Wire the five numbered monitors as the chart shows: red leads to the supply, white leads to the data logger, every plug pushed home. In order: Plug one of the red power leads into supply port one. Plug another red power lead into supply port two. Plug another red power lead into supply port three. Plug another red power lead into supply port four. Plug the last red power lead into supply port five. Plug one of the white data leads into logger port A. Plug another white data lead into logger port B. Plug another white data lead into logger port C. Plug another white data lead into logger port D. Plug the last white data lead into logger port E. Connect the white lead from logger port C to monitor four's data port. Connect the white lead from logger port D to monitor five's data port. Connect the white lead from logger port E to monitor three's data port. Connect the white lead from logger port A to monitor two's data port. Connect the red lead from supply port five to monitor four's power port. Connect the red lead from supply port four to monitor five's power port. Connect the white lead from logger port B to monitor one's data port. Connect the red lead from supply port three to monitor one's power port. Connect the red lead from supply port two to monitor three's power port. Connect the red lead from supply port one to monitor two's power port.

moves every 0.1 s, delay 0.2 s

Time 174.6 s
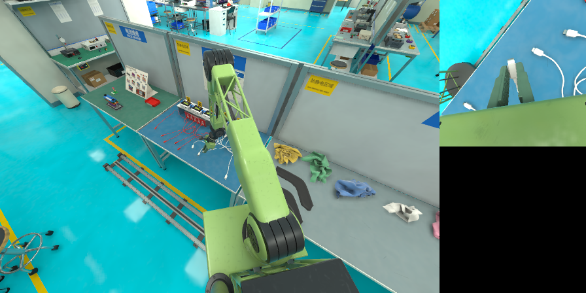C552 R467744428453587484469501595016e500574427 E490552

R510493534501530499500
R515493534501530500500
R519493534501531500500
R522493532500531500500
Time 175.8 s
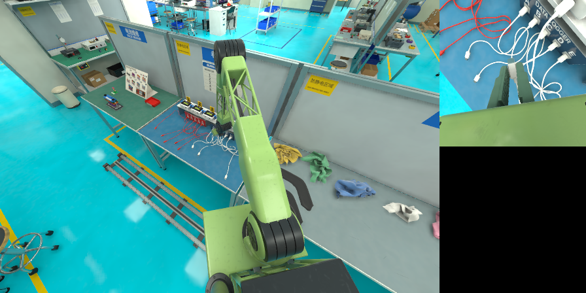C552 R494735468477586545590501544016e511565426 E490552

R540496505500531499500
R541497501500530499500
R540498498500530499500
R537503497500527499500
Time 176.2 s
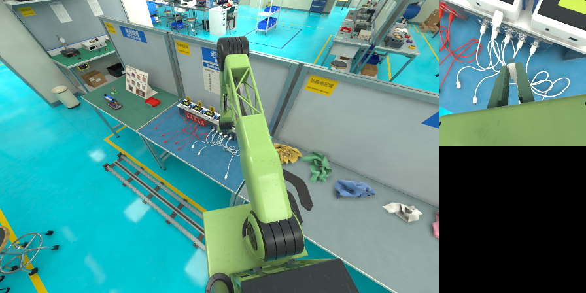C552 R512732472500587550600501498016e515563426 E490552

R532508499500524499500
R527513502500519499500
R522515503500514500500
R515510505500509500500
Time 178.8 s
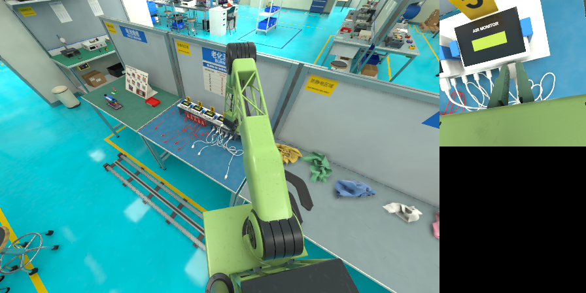C552 R539737478528587541583500445016e524569430 E490552

hold
R503500505
R502500503
R501500502
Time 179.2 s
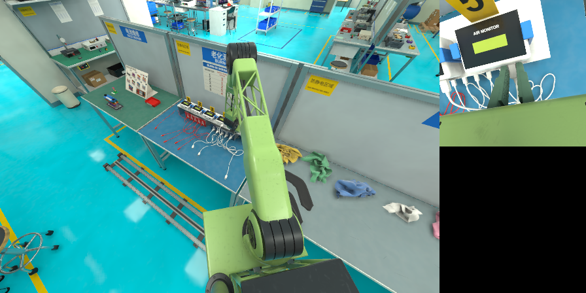C552 R539737478527587541583500445016e524569430 E490552

R501500501
hold
hold
R501500501500500500510
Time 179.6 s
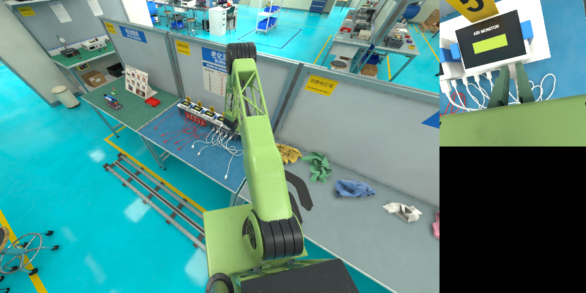C552 R539738478528587541583500445016e524569430 E490552

hold
hold
hold
R499498499
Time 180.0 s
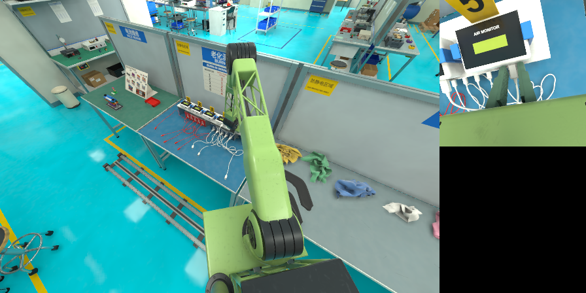C552 R539737478528587541583500445023e524569430 E490552

R497492496
R491487493500497500500
R482485490500491500500
R474487489500485500500
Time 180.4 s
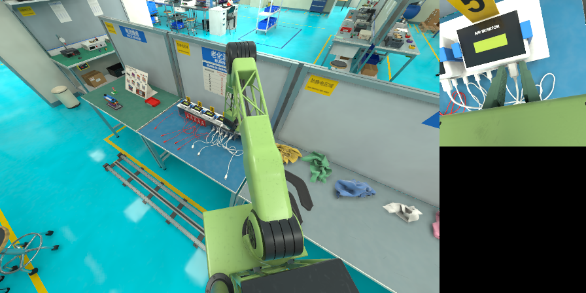C552 R538736477528587542583500445026e523568429 E490552

R468491490500478500500
R466498491500473500500
R468504493500471500500
R470507492500469500500
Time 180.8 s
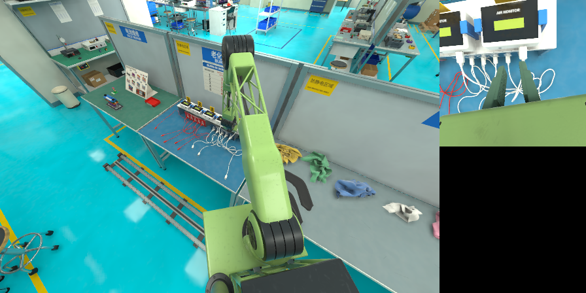C552 R527730473518587547594500465026e519561426 E490552

R470509489500468501500
R470509485500468501500
R471509481499468501500
R472509477499468501500
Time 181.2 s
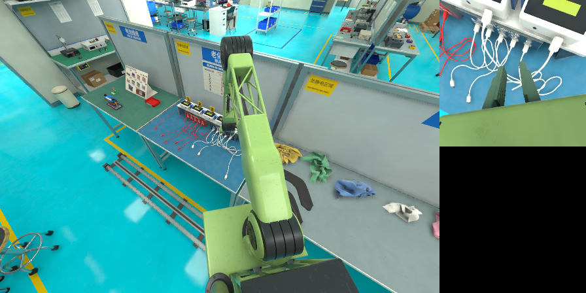C552 R513733469495586550599499511026e518563426 E490552

R474509473500468501500
R477509469500468500500
R479509466500468500500
R482509464500468501500
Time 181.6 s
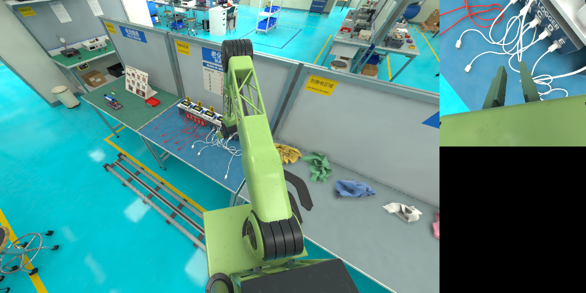C552 R501737459472587541583500556026e519566428 E490552

R486509461499468501500
R490509459499468501500
R493509457500468500500
R497509456500468500500
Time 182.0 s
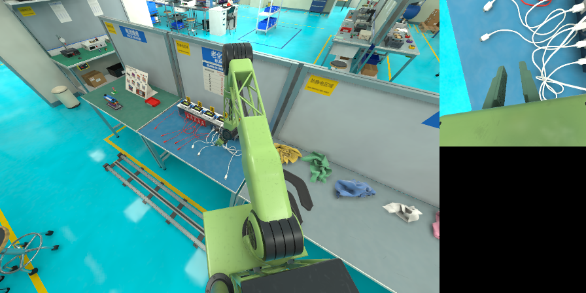C552 R492740442456587524547499588026e520570429 E490552

R500509455499468500500
R505509456499468500500
R509510456499468500500
R513509457499468500500
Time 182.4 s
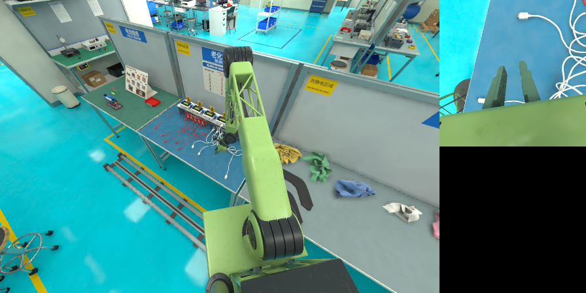C552 R490744423450587500500499600026e521574431 E490552

R518509458499468500500
R521509460500469500500
R522510464500470500500
R523511469499472500500
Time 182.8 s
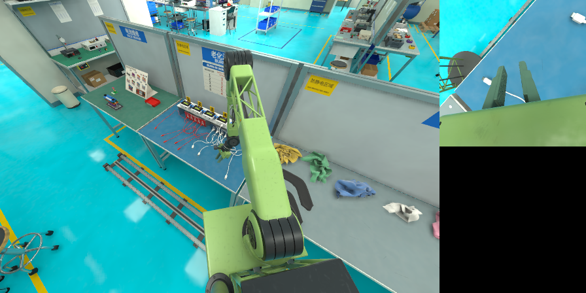C552 R496748404456587477453500588026e522578433 E490552

R524514475499474499500
R523518481500476499500
R519522486500479500500
R515521491500485500500
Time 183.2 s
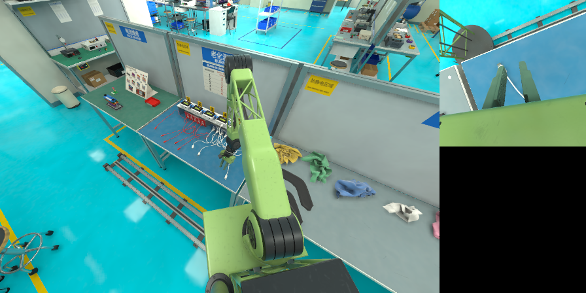C552 R506753390469586460420500560026e523584435 E490552

R510514495500491499500
R506507497500495499500
R503504498500497500500
hold
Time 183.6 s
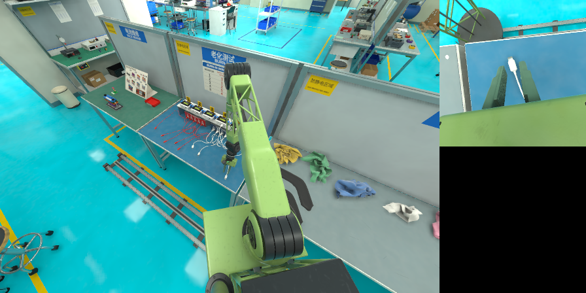C552 R512761385480587454408500540026e523593437 E490552

hold
hold
hold
hold
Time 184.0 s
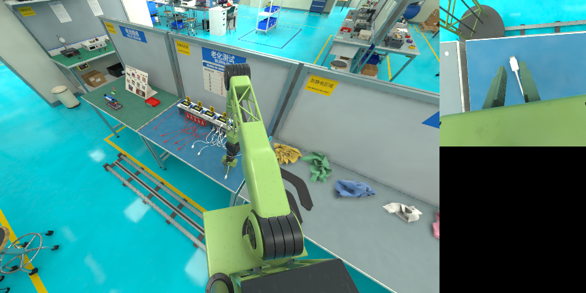C552 R513762385481587454407499537026e523594437 E490552

hold
R499505498500499499500
R499509496500497499500
R498513495500497500500
R499515496500497500500
